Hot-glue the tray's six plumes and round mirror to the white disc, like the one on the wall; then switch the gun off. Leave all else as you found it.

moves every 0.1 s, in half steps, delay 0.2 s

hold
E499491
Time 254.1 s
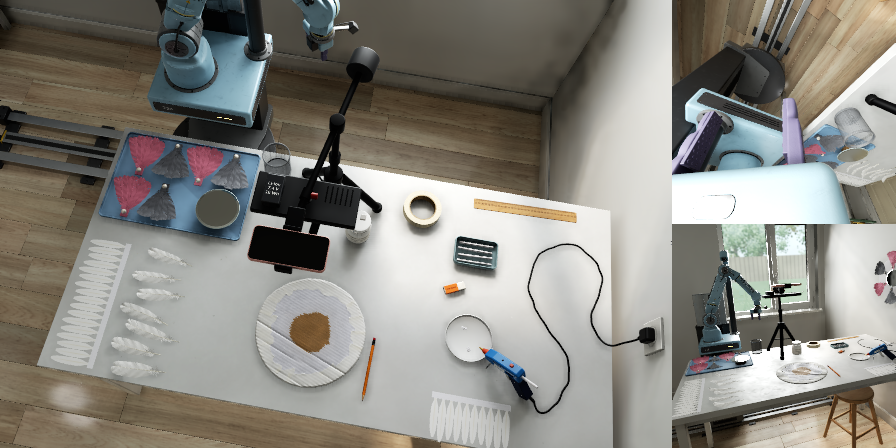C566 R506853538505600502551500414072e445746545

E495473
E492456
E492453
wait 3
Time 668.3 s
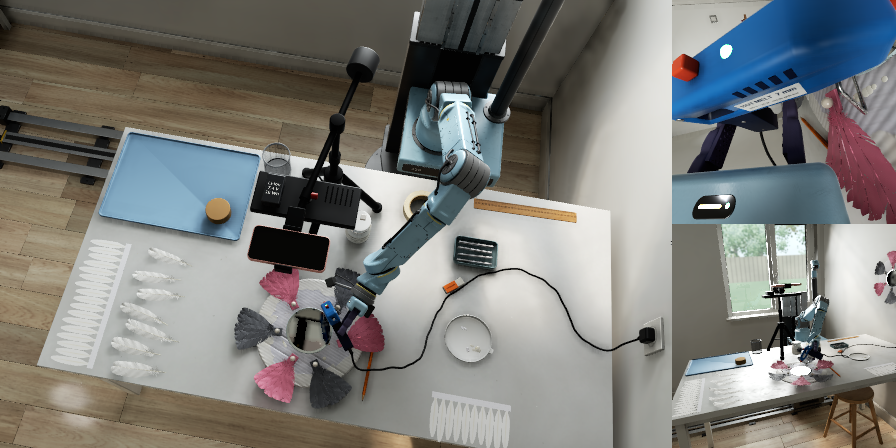C566 R514885343444528422500594534053e590817423

hold
hold
hold
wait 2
R502470499501500502507
R510442498
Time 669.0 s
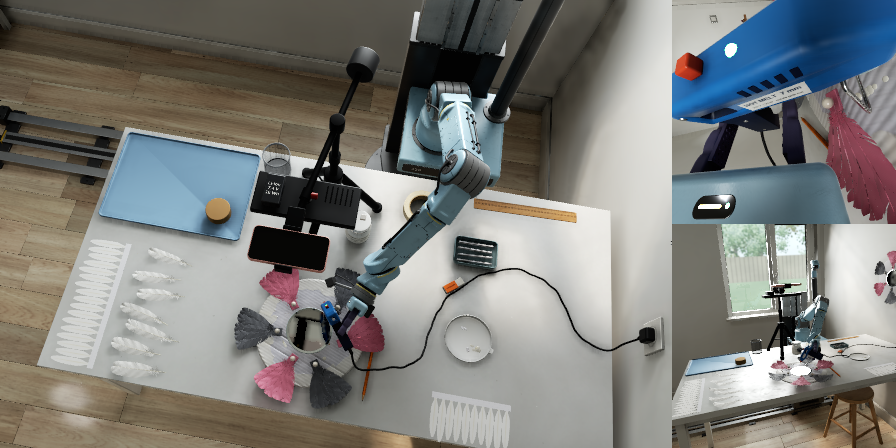C566 R514885343444528422500594534049e590817423

R534426493503498501504
R556428485506496504500
R572428481508496505500
R582430479508494505500
R582430479508494505500
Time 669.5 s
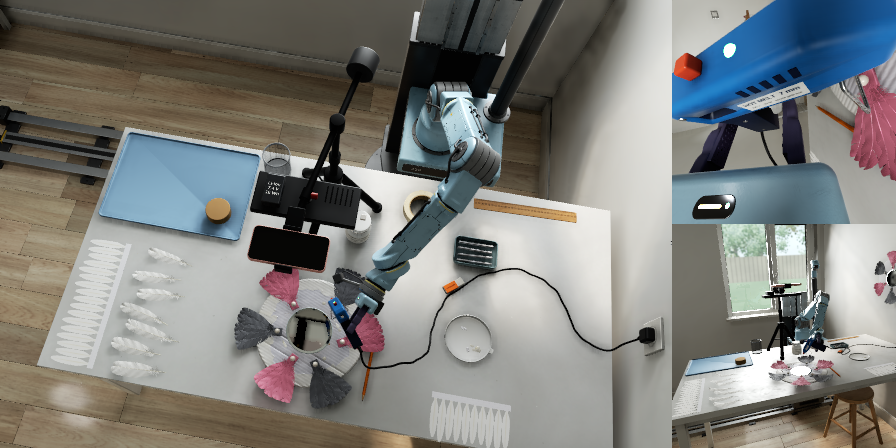C566 R521871342445529422498593536050e596809428

R580432480508496505500
R582434479508496505500
R586438478508494505500
R591444476509494507500
R594456477509494507500
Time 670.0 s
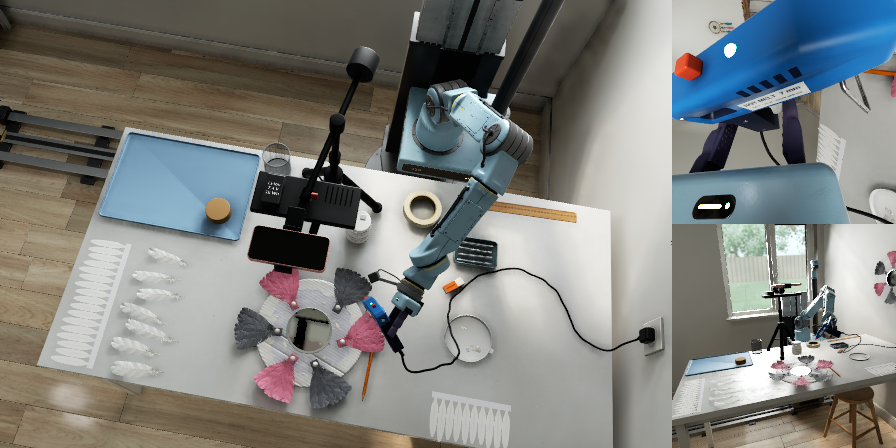C566 R543852336447533422492590543050e614801435

R601474474507494508500
R603490473508494510500
R603512473508492510500
R598526475506492510500
R593542475505494509500
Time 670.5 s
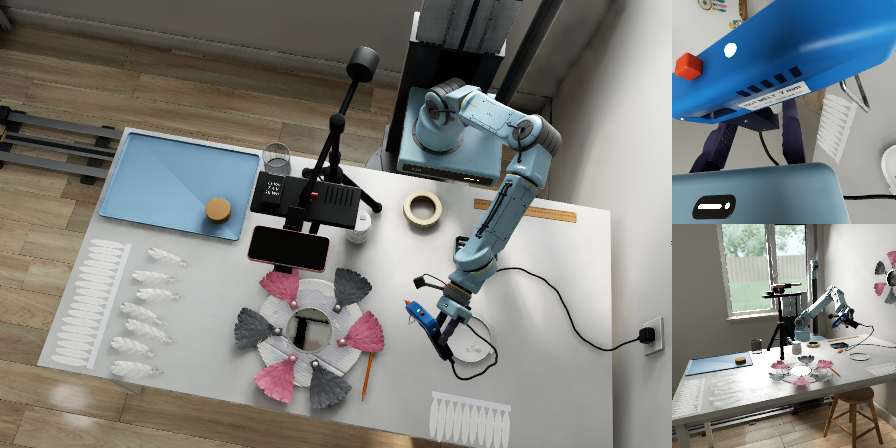C566 R569843329449536422483585550050e633804439

R591556476505494509500
R582566479504492509500
R578574481504492509500
R575576482503494507500
R572576481503494507500
